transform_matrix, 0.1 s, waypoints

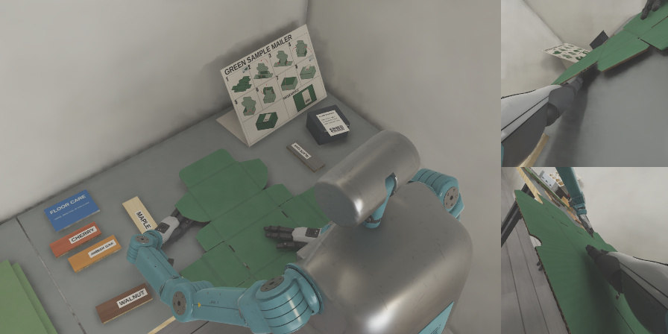R 334 -65 778, 28 18 -94, 79 51 33, 30, tips 56 104 75, 27 144 97, 5 155 100. L 606 200 778, 17 -30 -94, -46 82 -34, 30, tips 55 -104 74, 27 -144 96, 4 -153 102. Base. Camera -261 593 2181, 51 -41 -75, -62 -79 1
right matrix: -0.539 0.794 0.280 0.334 0.842 0.510 0.177 -0.065 -0.003 0.331 -0.944 0.778; gripper: 0.030; thumb: 0.056 0.104 0.075; index: 0.027 0.144 0.097; middle: 0.005 0.155 0.100
left matrix: -0.871 -0.463 0.167 0.606 -0.492 0.819 -0.296 0.200 0.000 -0.340 -0.941 0.778; gripper: 0.030; thumb: 0.055 -0.104 0.074; index: 0.027 -0.144 0.096; middle: 0.004 -0.153 0.102
base: 0.000 0.000 0.000

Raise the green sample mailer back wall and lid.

right matrix: -0.529 0.802 0.276 0.333 0.848 0.502 0.170 -0.064 -0.003 0.324 -0.946 0.764; gripper: 0.028; thumb: 0.055 0.104 0.074; index: 0.027 0.143 0.097; middle: 0.004 0.152 0.103
left matrix: -0.870 -0.463 0.167 0.606 -0.492 0.818 -0.296 0.199 0.000 -0.340 -0.940 0.779; thumb: 0.056 -0.104 0.075; index: 0.027 -0.143 0.097
